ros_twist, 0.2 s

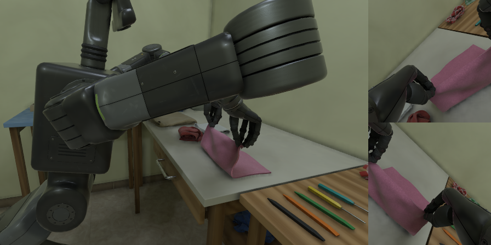R 485 -86 913, 5 1 -100, 97 23 5, 0, tips 15 39 125, 21 51 126, 5 53 126, -13 47 121, -28 49 110. L 479 124 914, 5 0 -100, -100 6 -5, 0, tips 15 -42 124, 21 -48 125, 4 -53 126, -12 -47 121, -28 -49 109. Base. Camera 136 -632 1139, 27 93 -26, 96 -27 4

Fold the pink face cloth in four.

right_twist: {linear: {x: 0.055, y: 0.005, z: -0.018}, angular: {x: 0.00, y: 0.00, z: 0.00}}
right_gripper: {position: 0.000}
right_thumb: {thumb_x: 0.000, thumb_y: 0.000, thumb_z: 0.000}
right_index: {index_x: 0.000, index_y: 0.000, index_z: 0.000}
right_middle: {middle_x: 0.000, middle_y: 0.000, middle_z: 0.000}
right_ring: {ring_x: 0.000, ring_y: 0.000, ring_z: 0.000}
right_little: {little_x: 0.000, little_y: 0.000, little_z: 0.000}
left_twist: {linear: {x: 0.053, y: 0.003, z: -0.014}, angular: {x: 0.00, y: 0.00, z: 0.02}}
left_gripper: {position: 0.000}
left_thumb: {thumb_x: 0.000, thumb_y: 0.000, thumb_z: 0.000}
left_index: {index_x: 0.000, index_y: 0.000, index_z: 0.000}
left_middle: {middle_x: 0.000, middle_y: 0.000, middle_z: 0.000}
left_ring: {ring_x: 0.000, ring_y: 0.000, ring_z: 0.000}
left_little: {little_x: 0.000, little_y: 0.000, little_z: 0.000}
cmd_vel: {linear: {x: 0.000, y: 0.000}, angular: {z: 0.00}}
